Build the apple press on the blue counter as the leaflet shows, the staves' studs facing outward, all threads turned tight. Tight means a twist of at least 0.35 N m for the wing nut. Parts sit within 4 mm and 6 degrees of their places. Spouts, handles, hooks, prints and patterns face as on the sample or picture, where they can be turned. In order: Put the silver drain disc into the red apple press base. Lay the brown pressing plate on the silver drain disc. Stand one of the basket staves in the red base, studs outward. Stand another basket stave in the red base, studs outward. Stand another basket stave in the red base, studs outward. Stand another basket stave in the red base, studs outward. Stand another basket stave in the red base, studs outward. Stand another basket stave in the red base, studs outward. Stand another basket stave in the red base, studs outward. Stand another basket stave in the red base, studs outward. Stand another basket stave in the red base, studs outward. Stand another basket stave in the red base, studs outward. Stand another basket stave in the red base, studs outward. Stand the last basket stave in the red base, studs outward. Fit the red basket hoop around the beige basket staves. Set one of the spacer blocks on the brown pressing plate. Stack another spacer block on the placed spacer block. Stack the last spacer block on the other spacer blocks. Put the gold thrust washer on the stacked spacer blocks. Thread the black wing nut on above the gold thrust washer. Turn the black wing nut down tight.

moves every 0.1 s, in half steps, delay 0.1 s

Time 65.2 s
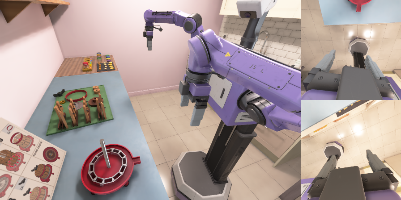C534 R500566536500600500489500599094e565516482 L536575341500600500489500599094e599544291

hold
R500494500 L500496500
R500482500e500482500 L500482500e500482500
R500464500e500464500 L500464500e500464500
R500446500e500448500 L500446500e500446500
R503434501e501444502 L502434499e501438502
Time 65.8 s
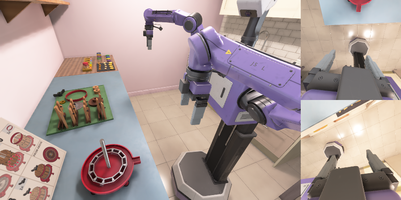C534 R500563536500600500489500599094e565511482 L536572341500600500489500599094e599539291

R503434501e502444503 L502434499e502440503
R500442500e501446502 L500440500e501444502
R500446500e501446502 L500444500e500446500
R498448501e500446500 L500448500e500448500
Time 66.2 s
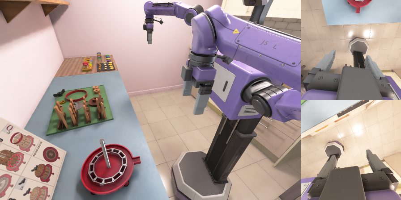C534 R500552536500600500489500599094e565502483 L536561341500600500489500599094e599530291

R500448500e499446498 L500450500e499448498
R500458500e498446497 L500460500e500454496
Re498462497 L500474500
R500490500
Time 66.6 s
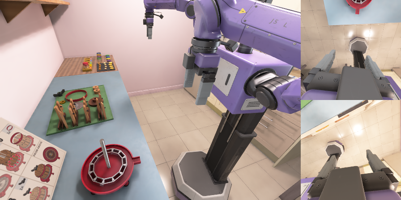C534 R500545536500600500489500599094e565496483 L536554341500600500489500599094e599523291

L500498500
hold
hold
hold
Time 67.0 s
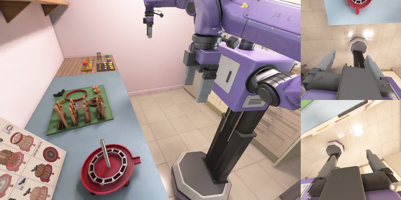C534 R500544536500600500489500599094e565493482 L536553341500600500489500599094e599521290

R505522513498496505500
R511546528499492510500
R517580546496486518500
R520592555497484520500
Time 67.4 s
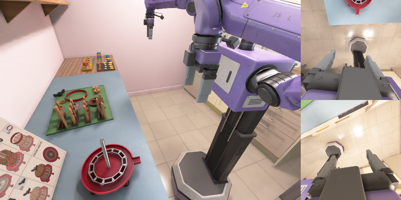C534 R501550539495600499486500599094e566493484 L536553341500600500489500599094e599521290

R516574544498486517500
R510540526
hold
hold
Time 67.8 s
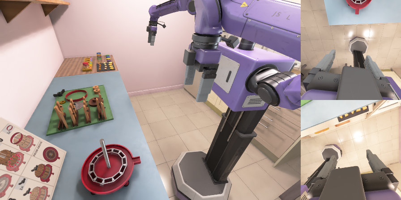C534 R503559545488599497479500598094e568492487 L536553341500600500489500599094e599521291

hold
R499500498
B503500497
B512500487
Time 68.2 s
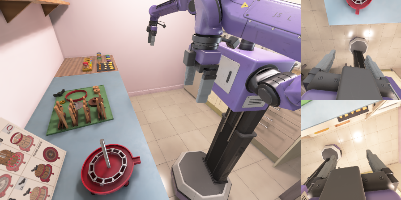C534 R503559545488599498480500598094e568492487 L536553341500600500489500599094e598521291

B525499472
R494502501 L492502502 B538498456
R489506504 B550497443
B559497435
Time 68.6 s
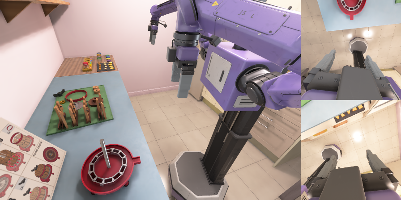C534 R505558554487599499488500599094e564492490 L520552348499600500498500600094e582521292

R497504506 B566496428
L497500504 B569495423
B570495421
B567495425
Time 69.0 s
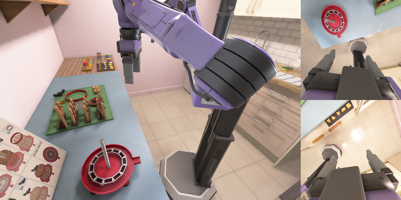C534 R509559576488599501509500600094e555492500 L481553371500600500518500598094e534521303

B561496432
B553497441
B542498454
R507496496 B530499467
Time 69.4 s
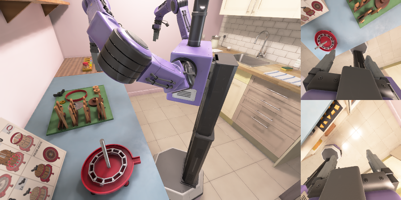C534 R516560596489599503528500596094e547492514 L449553401500600499537500593094e482521326

R506496494 B516499481
L509496492 B505499497
R503496494 B500499507
B499499516
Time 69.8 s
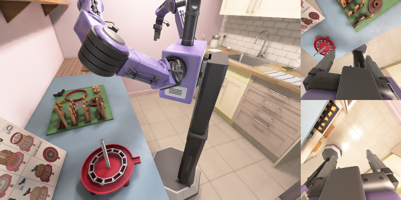C534 R517559598488599504530500595094e545492516 L446553404500600500539500592094e476521329

L501500497 B500499524
R494502501 L496502500 B500499533
R494502501 B500499540
R495500498 B500499548
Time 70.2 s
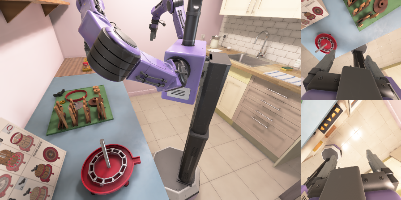C534 R506559595488599503524500597094e540492515 L448553397500600500533500594094e481521325

B500499555
L504498495 B500499562
B500499568
R497500499 L499500498 B500499574
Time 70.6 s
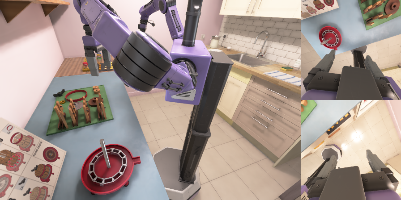C534 R476559582488599501506500600094e524492509 L455553376500600500515500599094e503521311

B501499579
L501500497 B501499583
R501498497 B501499586
B500499589
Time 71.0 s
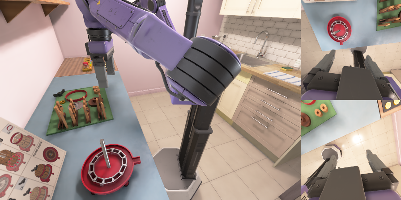C534 R447559562488599498486500599094e510492502 L466553357500600500496500600094e522521303

B500499590
B500499591
B501499591
B501499592
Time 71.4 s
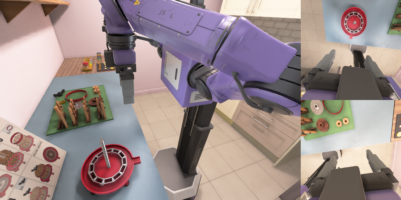C534 R414559525489599495459500591094e490492483 L490553333500600500468500595094e562521297

B501499590
B501499588
B501499584
B501499581
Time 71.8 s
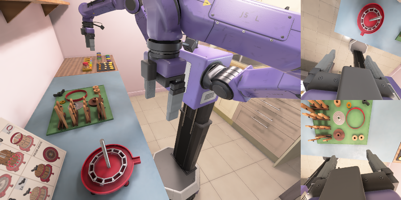C534 R396559491490599493441500581094e480492468 L511553320500600500449500586094e586521300

B501499577
B501499572
L498500501 B501499566
B501499560
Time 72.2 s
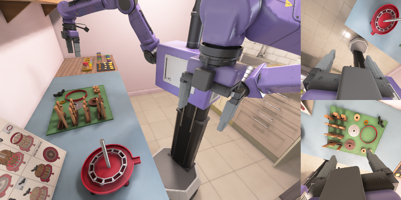C534 R385559452492599491424500565094e472492446 L537553311500600500430500572094e617521310

R501500502e499502494 B501499553
R500500504 B501499546
B501499538
L498500501 B501499529
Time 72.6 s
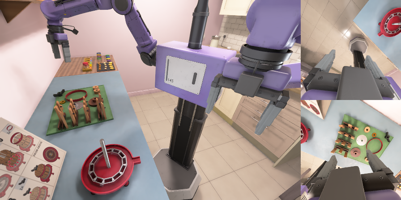C534 R384559428493599490416500554094e470492433 L552553309500600500422500562094e632521319

R499500503 B500499521
L497500502 B500499513
R500500504
hold
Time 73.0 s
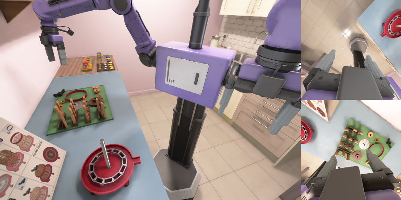C534 R384559421494599490414500551094e470492430 L557553309500600500419500559094e636521322

hold
hold
hold
hold
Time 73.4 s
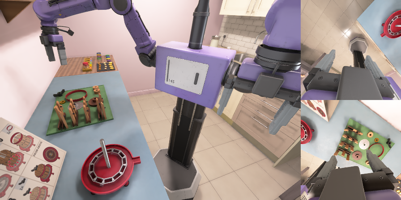C534 R383559422494599490414500551094e470492430 L556553309500600500419500559094e636521322

R494524510495496503500 B500500500
R487552521490490506500
R477588536484484509500
R471610546478480510500
R468622553476480511500e444522568
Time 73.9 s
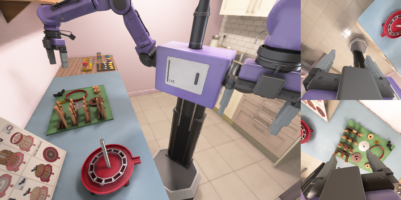C534 R381568425491598483411500545094e466493435 L557553309500600500419500559094e636521322

R468626553475478512460e437532575
R468626553475478512500e430544567
R469626552474478510500e427556574
R469626552474478510500e423570580
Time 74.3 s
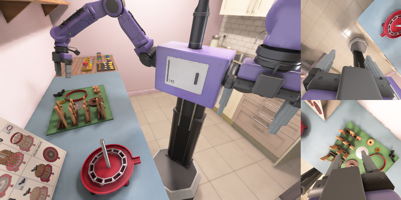C534 R376586432489595470406500535054e458497444 L556553309500600500419500559094e636521322

R469626552473478509500e422584578
R469626554473478509500e426600581
R470626553472478507500e431616585
R471628551472478507500e440632589
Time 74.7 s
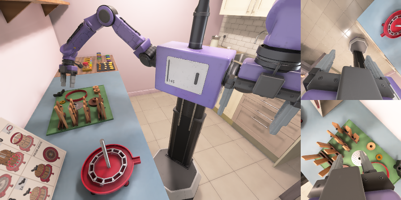C534 R371610442490587452402501521054e442515461 L556553309500600500419500559094e636521322

R475624546472478504500
R481610536477482504500
R487586526481486504500
R494552515
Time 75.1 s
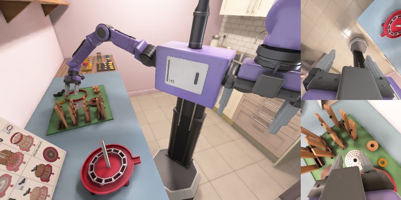C534 R367630449495579439400501509054e435537473 L556553309500600500419500559094e636521322

hold
R501504502498500501500
hold
hold
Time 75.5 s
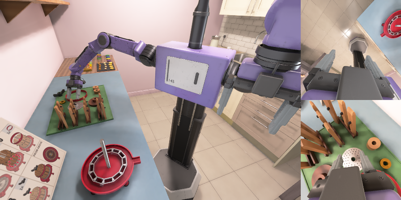C534 R366634450496577436400500506054e435542475 L557553309500600500419500559094e636521322

hold
R496522500
R495544498
R495564498
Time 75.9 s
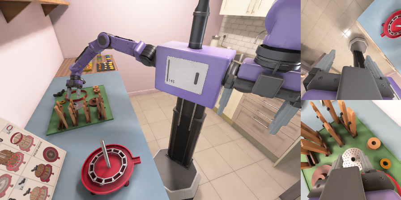C534 R366635450496576436400500507054e435542475 L556553309500600500419500559094e636521322

R496566500
R497556502
R497540504501502502492
R499522503
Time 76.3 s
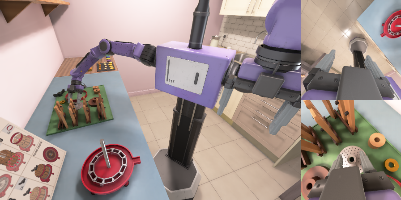C534 R366645450496577436400501506054e435553477 L556553309500600500419500559094e636521322

R501512502
hold
hold
hold
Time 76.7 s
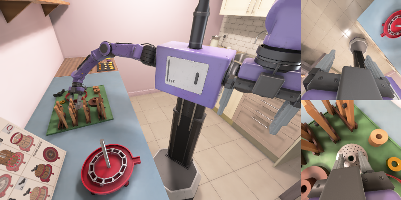C534 R366648450495577436400500507046e435555477 L557553309500600500419500559094e636521322

R500500500500500500460
R500500500500500500460
R500500500500500500460
hold
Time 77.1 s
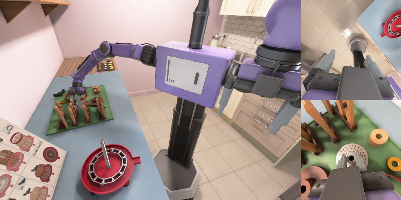C534 R365648450495577436400500507029e435555477 L556553309500600500419500559094e636521322

hold
hold
R501476497e498476497 Le501500502
R501452497e497452490
R501414497500498500500e500420484
